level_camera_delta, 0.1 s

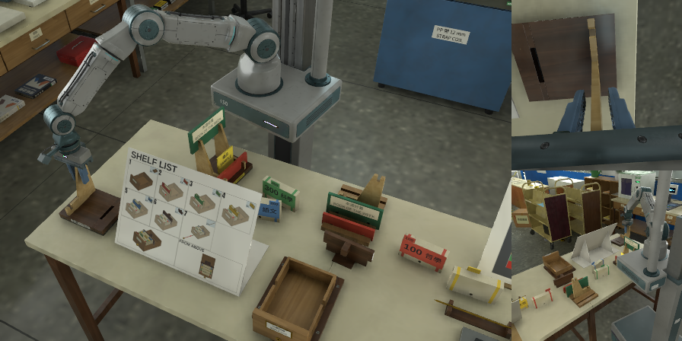R -560 1061 1087, 0 100 -1, -89 1 45, 28. Base. Camera 1930, -1 69 72, 100 2 0

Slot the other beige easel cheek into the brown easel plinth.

R500463500500500500500 B500500500
